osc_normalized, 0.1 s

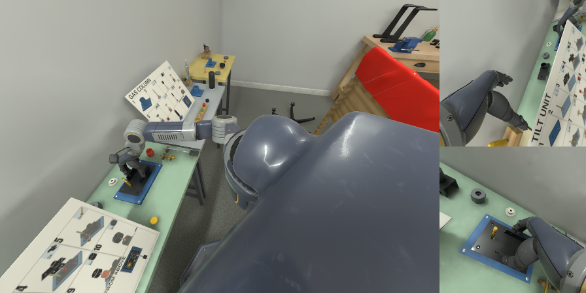R 554 -136 51, -25 14 -96, 92 34 -20, 54, tips 15 13 124, 23 81 125, 6 82 125, -10 43 56, -22 42 51. L 387 345 325, 0 0 -100, -94 35 0, 96, tips 15 12 123, 21 -106 124, 4 -106 125, -13 -107 122, -28 -104 102. Base. Head -57 50. Camera 75 -64 625, 34 -54 -77, -84 -54 0

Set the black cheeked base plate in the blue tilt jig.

[0.001, -0.001, -0.007, 0.000, 0.000, 0.000, 0.17, 0.000, 0.000, 0.000, 0.000, 0.000, 0.000, 0.000, 0.000, 0.000, 0.000, 0.000, 0.000, 0.000, 0.000, 0.000, 0.000, 0.000, 0.000, 0.000, 0.000, 0.000, -1.00, 0.000, 0.000, 0.000, 0.000, 0.000, 0.000, 0.000, 0.000, 0.000, 0.000, 0.000, 0.000, 0.000, 0.000, 0.000, 0.000, 0.000, 0.000, 0.000, 0.000]
